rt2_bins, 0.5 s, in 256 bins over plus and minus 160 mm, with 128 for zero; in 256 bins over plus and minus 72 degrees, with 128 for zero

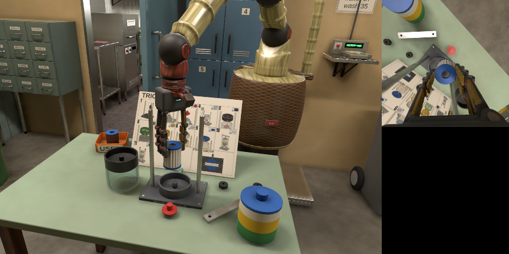R 640 -407 206, 1 -1 -100, 60 -80 1, 52. Camera 1337 -331 572, -92 -3 -40, -5 100 4

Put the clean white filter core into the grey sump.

0 93 130 65 128 128 128 176
